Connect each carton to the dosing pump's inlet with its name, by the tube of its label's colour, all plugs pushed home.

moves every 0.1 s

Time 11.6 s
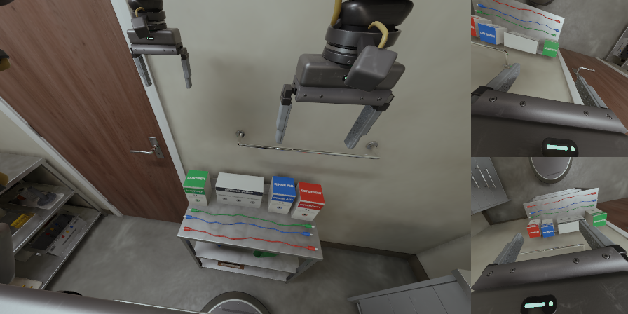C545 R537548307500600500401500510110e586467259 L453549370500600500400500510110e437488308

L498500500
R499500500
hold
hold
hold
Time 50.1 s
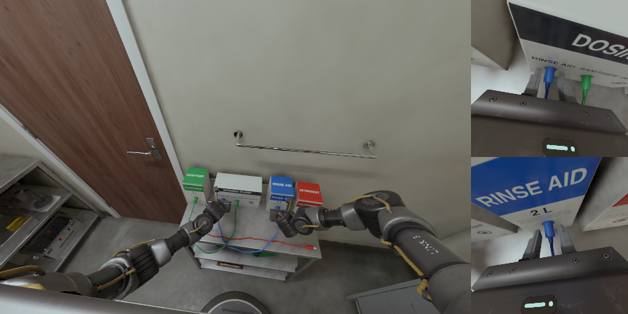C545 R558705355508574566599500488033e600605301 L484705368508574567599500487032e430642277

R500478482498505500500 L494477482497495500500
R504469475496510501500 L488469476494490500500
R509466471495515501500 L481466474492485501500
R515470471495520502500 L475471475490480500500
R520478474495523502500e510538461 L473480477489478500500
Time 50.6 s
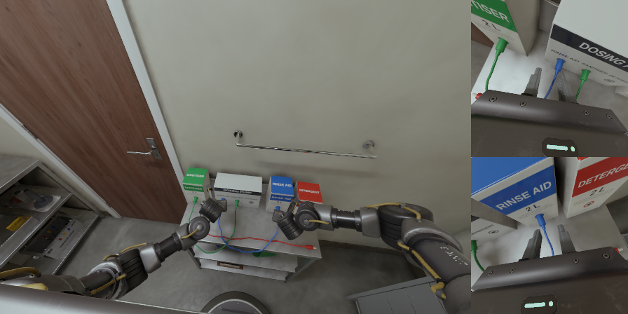C545 R561693345518578559595500470033e611607295 L477693359497580560600500505032e423642274

R522486478495524502500e497546458 L474489481489478499500
R521492481496522501533e484551456 L475494484490479498533
R519497482497521501500e474553453 L475497486492479498500
R519499481497521501500e466553448 L475498486493479498500
R520501480497521502500e463548445 L475499486494479498500
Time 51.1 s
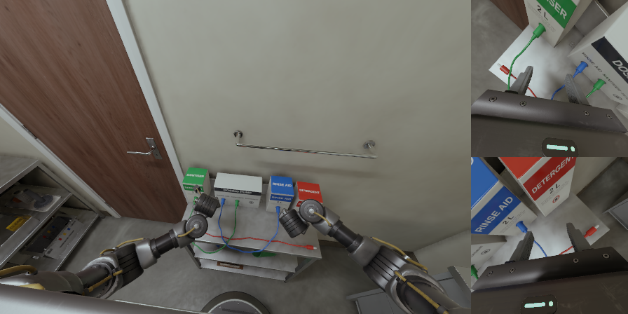C545 R570688336534582545579501439066e604630273 L465689350482588544592499539064e420640277

R523504476497523502500e467539446 L471501485495477498500
R525506474497526502500e476529453 L468503483497475499500
R525508472498527501500e484518462 L466506482499473500500
R525510472498527501500e490512471 L465509481500473501500
R524513473499526501500 L464512481502473503500
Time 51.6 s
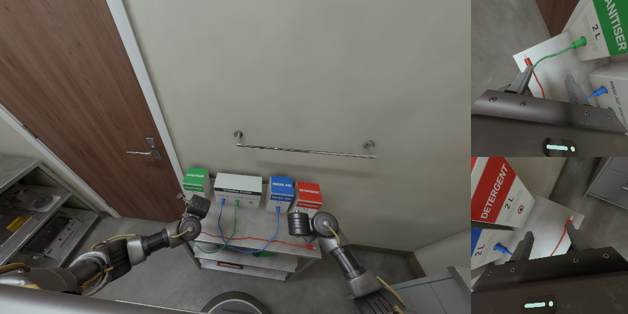C545 R583691323546585523545500411066e594642253 L449691341468590529566500575065e412637280

R523515475500526501500 L466513482503474504500
R520516478500524500500 L470515484503476505500
R517517482500521500500 L476516487502480505500
R512516487500516499500 L483516491501484504500
R508516491500512499500 L489515493501488504500
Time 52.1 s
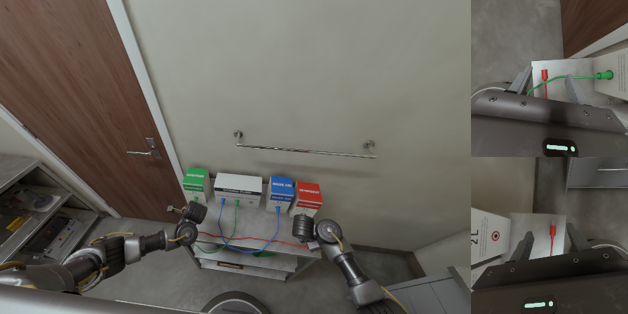C545 R591698315551585507513500401066e594644248 L437699335453586519537500593065e408635282

R504513495500509498500 L494513496501491503500
R503510498500506499500 L497510497501494502500
R501505499 L498506499
L500502499500499500500
R499501499500500500500 L500500500
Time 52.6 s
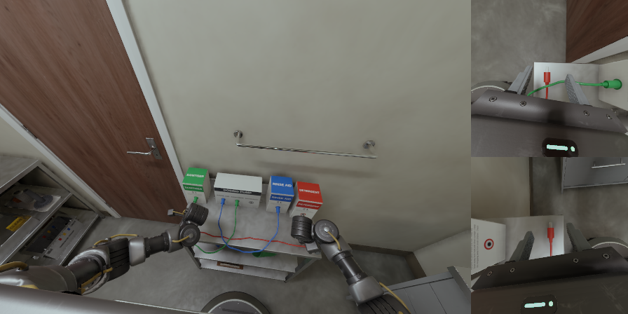C545 R592702314553585503505500400066e595643249 L436702334450585516530500595065e411636281

R500500500
hold
hold
Re505499498
hold
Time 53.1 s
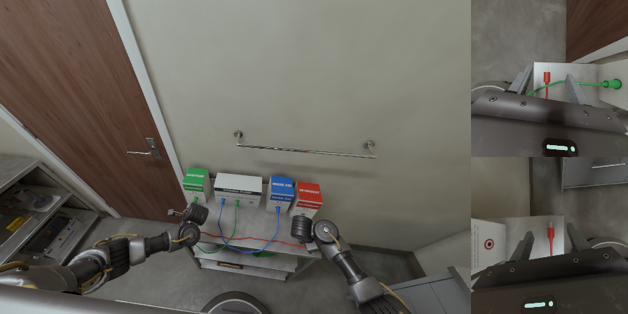C545 R592702314553585503505500400066e596643249 L436702334450585516530500595065e411636281

Re510497496
R499502500500500498467 L500501500499500498467
R499506501500500492500 L498504501498500493500
R498514502501500488500 L497509502496500488500
R499526503501500487500 L494516503495500485500
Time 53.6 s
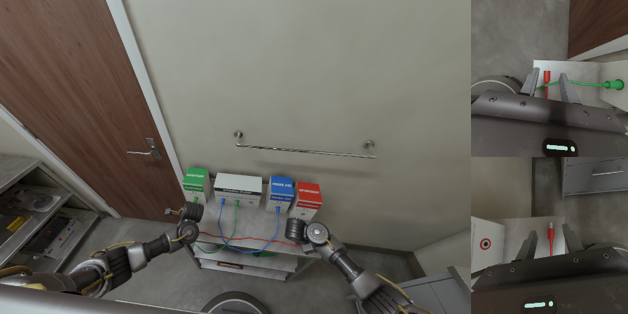C545 R591706314562579503505500400043e599641253 L435704335459590513530500595033e413639275

R500533502501500490500 L492523502495500486500
R501532501 L492529500497499490500e541518467
R500525500 L497530498e536511480
R499518500 L504528498501500502500e528506493
R499511500500500500468 L509522498503501507500
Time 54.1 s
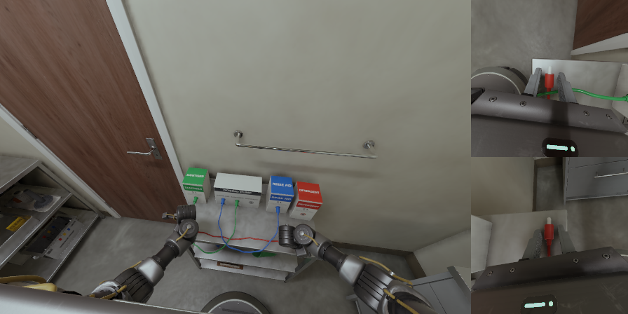C545 R592718315567574504505500400033e596637264 L434717334468594509529501596032e429647262

R500505500500500500500 L511513499505500513500
L509505499506500517500
L505500500506500520500
R500500500 L502499499506500518500
L501499500505500515500
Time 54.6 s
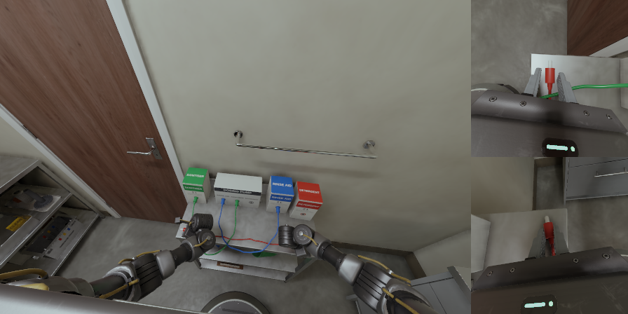C545 R592719315567574504505500400018e596637265 L437719334446582517530500596032e434644271

L500499500504500511500
L500499500502500508500
L500499500501500505500
hold
hold
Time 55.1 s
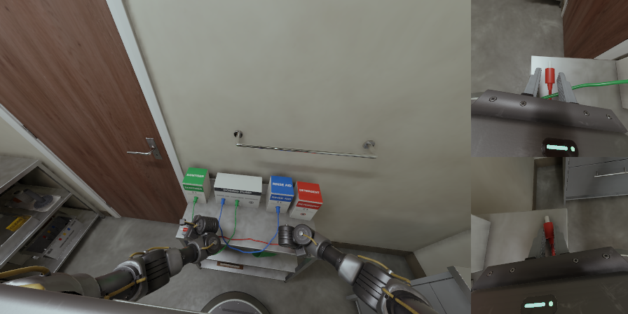C545 R592719315567574504505500400018e596637265 L437719334436574520530500596032e440643275

hold
L501500500500500500468
hold
hold
hold
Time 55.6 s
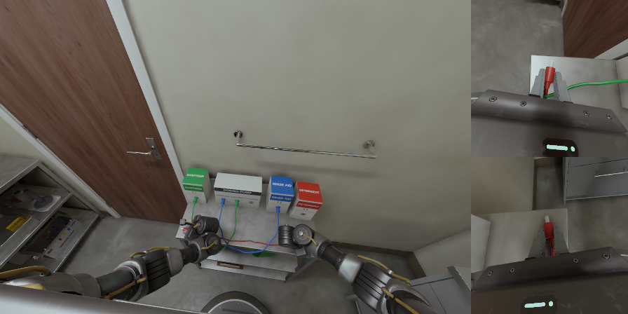C545 R592719315567574504505500400018e596637265 L437719334436574520529500596018e440643275

hold
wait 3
R499489498500498502500 L501488499499502498500e482498506
R498476497499496504500 L503475499499504495500e463492517
R497461497499492507500 L511461498498509492500e444480535
R496453497499487508500 L518455495495513490500e439469543
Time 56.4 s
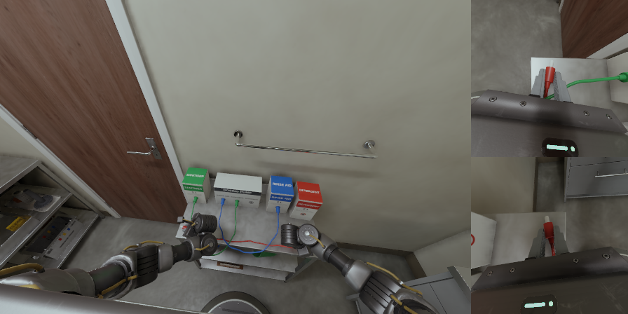C545 R591711314563577506510500401018e600638258 L439711334441578523535498594018e429640281

R497453499499482509500 L528456493492518488500e447471534
R498460501498478508500e512504464 L539461494491522488500e464484513
R498471502498476506500 L549471497491525488500e487500494
R497479504498475505500 L555478501492526489500
R497487506498474504500 L558487503493527491500
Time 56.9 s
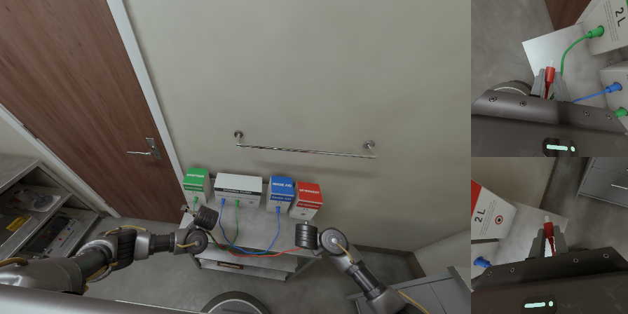C545 R589694314548585523543500410018e606640243 L457695333466590528565501576018e415634287

R496491509499473503500 L561492505494528494500
R496495512500472501500 L563496507497529497500
R495498514501473499500 L564498509500528499500
R497502514502477498500 L558501511504524501500
R499505512502481498500e545449546 L549503512507520502500
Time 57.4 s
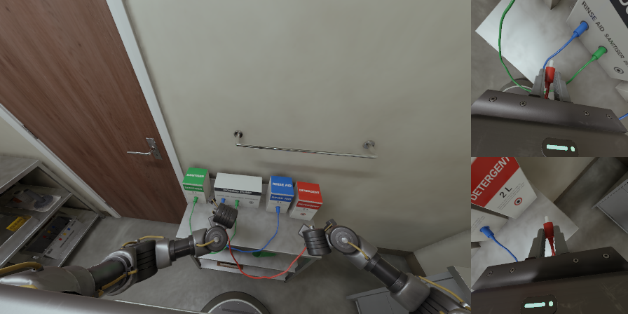C545 R587692319535585540575500434018e622628253 L484693336483593534590500544018e432640281

R500506511503483498500e535451541 L543505512509518502500e531502498
R499508512503484498500e524457537 L542506513510517502500
R499508513505484498500e515462535 L542508513511517502500
R501510515506484498500e506471530 L542509515513516502500
R501514517506484498500e499479527 L542513517513517501500
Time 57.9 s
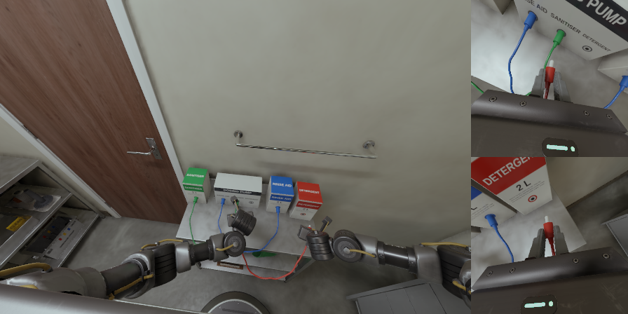C545 R587696325525580554591500459018e633609271 L506696343493585553599500513018e447641279

R500516519507484498500 L540515519513517500500
R499518519506486498500 L531518518511515500500
R499518516505488498500 L522519516508512499500
R500516513504491499500 L513517513506509499500
R500513509 L507513509503506499500
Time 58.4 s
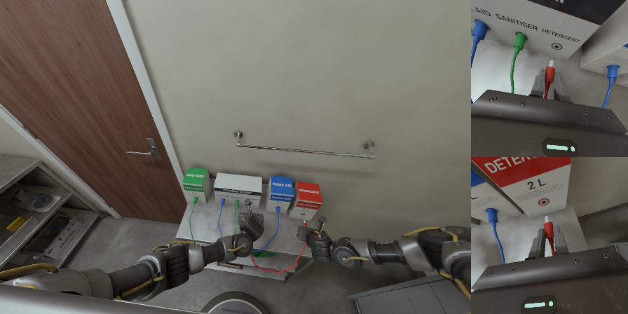C545 R587704334514575565598500480018e628607279 L520704351506575565600500491018e455640278

R500507505501498500500 L502508505
hold
hold
R500500499
hold
hold
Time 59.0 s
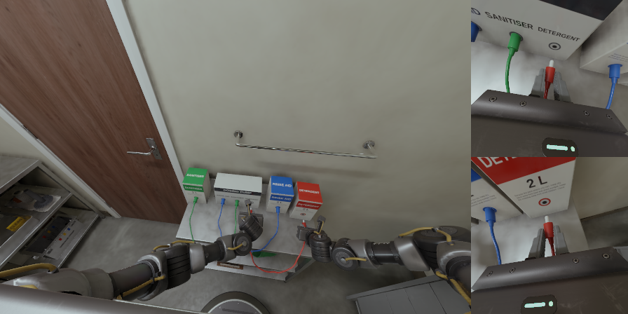C545 R587706335513574566598500481018e627608279 L521706352508575566599500488018e456640278

R501500505500499500500 L501499505
R503501512 L502500512
R504500517500499500500 L502500517
R504500516 L501501516
R502500514 L502499514
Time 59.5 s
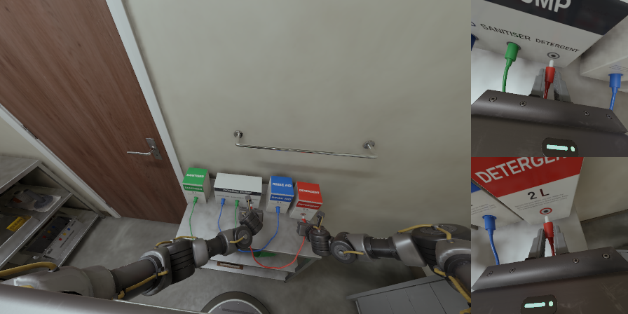C545 R588706341512574566598500483018e626607280 L522706358508575566599500488018e458638281

R502500511 L502499511
R501500509 L501499510
R501499509 L500500509
R501499508 L501499508
R501499507 L501499508
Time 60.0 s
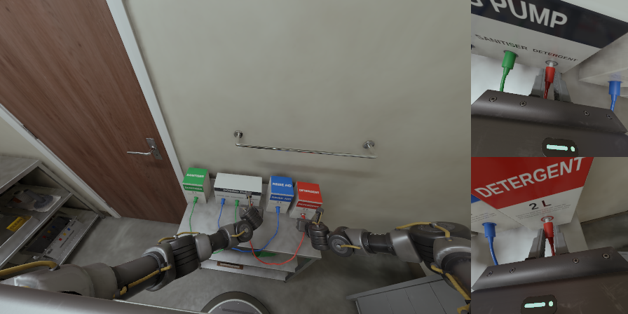C545 R589706344512574566599500483018e626607282 L522707362508575565599500488018e461636284

R501499507 L501499507
hold
hold
hold
R501499508 L500498503
R501499513
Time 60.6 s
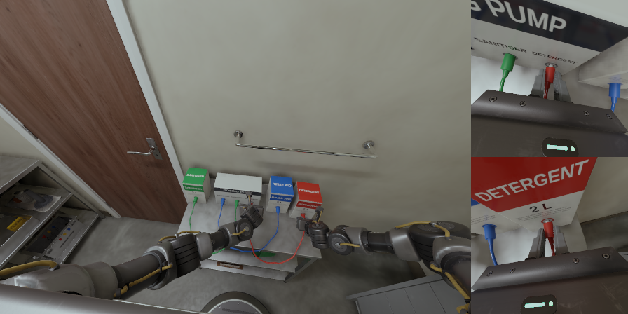C545 R589706346512574566599499483018e625607282 L522707363508575566599500488018e462636284

R502499517 L501498504
R503499519
R505499516501498500500
R506498513502496500500
R506498512 L501499507502501499500
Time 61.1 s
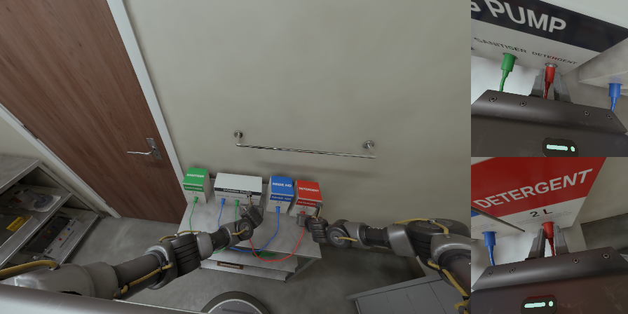C545 R590707350510575565599500485018e625606284 L522707363507575565599500488018e462636285

R505498513 L501498510
R504498515 L502498513
R503498516 L502498515
R503498515 L502498515
R502497513 L502498515
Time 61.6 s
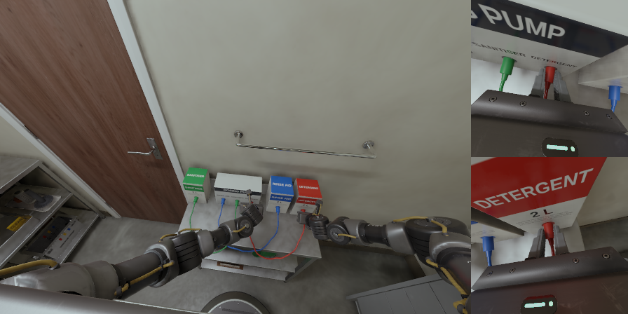C545 R592707354509575565599499487018e624606286 L523707365508576565599500488018e463635287

hold
hold
hold
R501498507 L501498509
R500498502 L500498503
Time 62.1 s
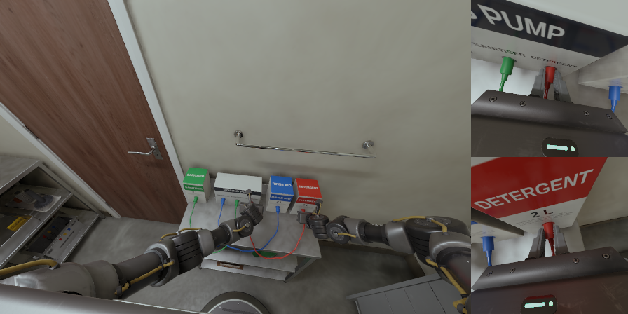C545 R591707354509575565599499487018e624606286 L523707366508576565599500488018e463635287

R500498498 L500498499
R499498495 L499498495
R499498495 L499499495
hold
L499498495
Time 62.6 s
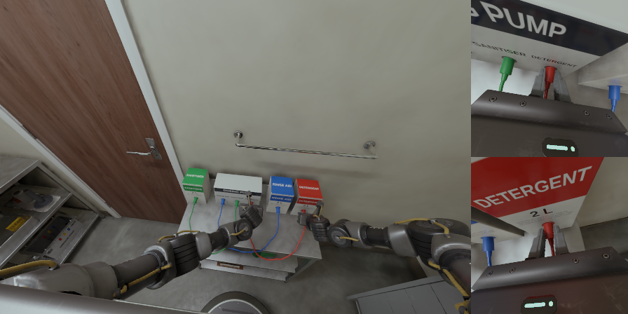C545 R591707351509574566599500486018e624606283 L522707363509574566599499487018e461636284

hold
hold
R499498498 L499498498
hold
hold
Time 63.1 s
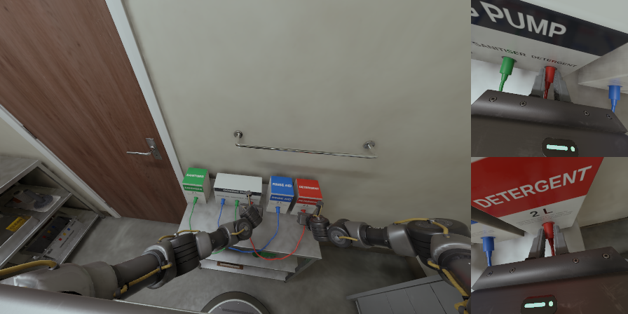C545 R591707352509574567599500486018e624606283 L522707364509574566599500487018e461635284

hold
R500499499 L500499499
hold
hold
hold
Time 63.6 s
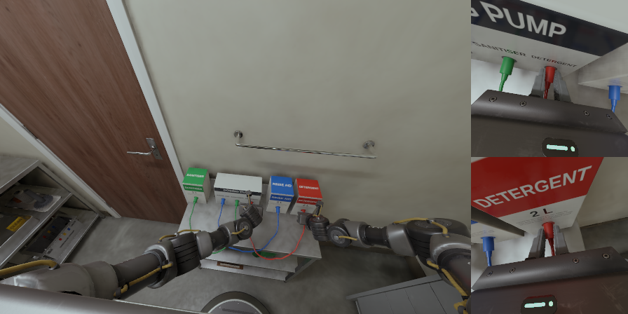C545 R591707353509574567599500486018e624606284 L522707364509574566599500488018e462635285

R500500500500500500500 L500500500
hold
hold
hold
R500500500500500500514 L500500500500500500514
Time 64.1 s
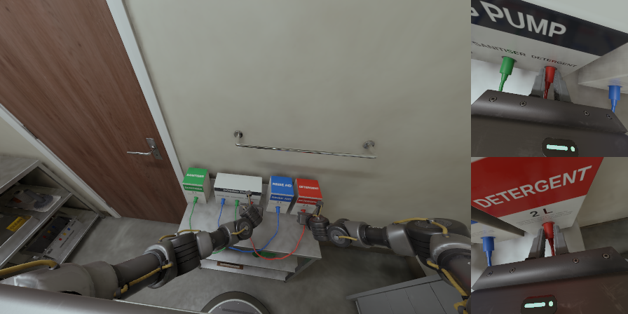C545 R591707353509574567599500486018e624606284 L522707364509574567599500488018e462635285

hold
hold
hold
hold
hold
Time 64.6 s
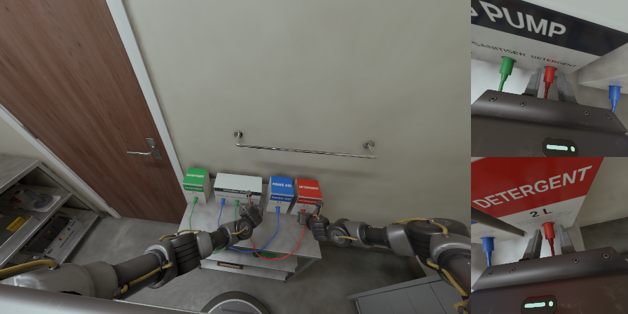C545 R591707353509574567599500486032e624606284 L522707364509574567599500488032e462635285

R500498499 L499498499
R499491493 L499491494
R498481486 L498482487
R496470478499500500500 L497472479499500500500
R496463474499500500540 L496465473498500501540
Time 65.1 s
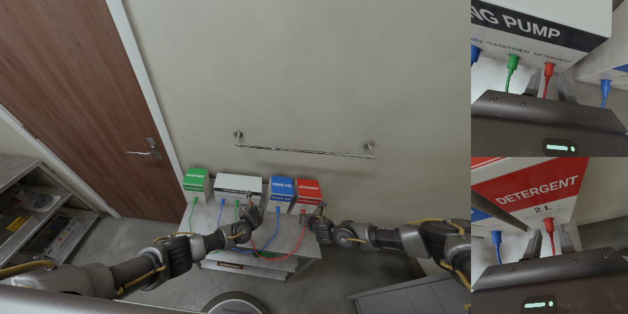C545 R590699347509575566599500486032e629603282 L522699359509575566599500488032e456637283

R495459469498500501540 L496459468498500501540
R495459464497500501540 L495457464497499501540
R495462466496500501540 L495462465496499500536
R496469470 L496470470496500500500
R496478479497500500500 L497479477
